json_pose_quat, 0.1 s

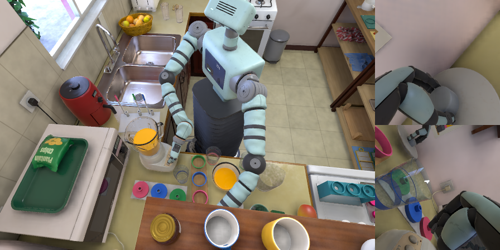R 456 236 1027, 49 0 -87, 59 73 34, 0, tips 18 37 68, 15 40 104, 5 36 63. L 515 632 972, 10 -13 -99, -74 -67 1, 39, tips 12 -12 104, 18 -64 106, 3 -64 106. Base. Camera 507 640 2026, -20 -48 -85, -89 45 -5
{"right": {"position": [0.456, 0.236, 1.027], "rotation": [0.237, 0.352, 0.901, 0.094], "gripper": 0.000, "thumb": [0.018, 0.037, 0.068], "index": [0.015, 0.040, 0.104], "middle": [0.005, 0.036, 0.063]}, "left": {"position": [0.515, 0.632, 0.972], "rotation": [0.037, 0.911, -0.404, 0.072], "gripper": 0.039, "thumb": [0.012, -0.012, 0.104], "index": [0.018, -0.064, 0.106], "middle": [0.003, -0.064, 0.106]}, "base": [0.000, 0.000, 0.000]}

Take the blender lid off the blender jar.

{"right": {"thumb": [0.017, 0.037, 0.067]}, "left": {"position": [0.516, 0.636, 0.951], "rotation": [0.033, 0.914, -0.397, 0.074], "gripper": 0.024, "thumb": [0.013, -0.033, 0.100], "index": [0.017, -0.051, 0.103], "middle": [0.004, -0.056, 0.104]}}
